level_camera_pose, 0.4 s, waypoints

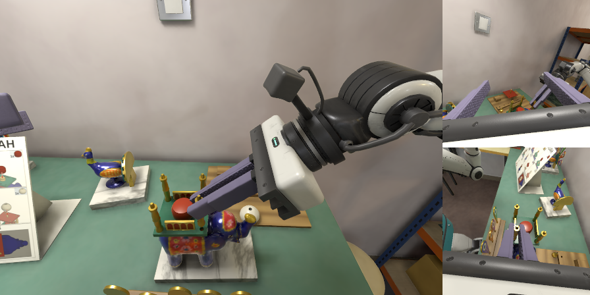R -34 237 191, -75 66 5, 6 0 100, 11. L -216 83 175, 71 7 71, 67 -38 -64, 128. Base. Camera 463, 0 56 83, 100 0 0
R492559298425566505506500600011 L446521294571507571567462436128 B500500500

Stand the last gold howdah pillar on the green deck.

R491560298425566504505500600000
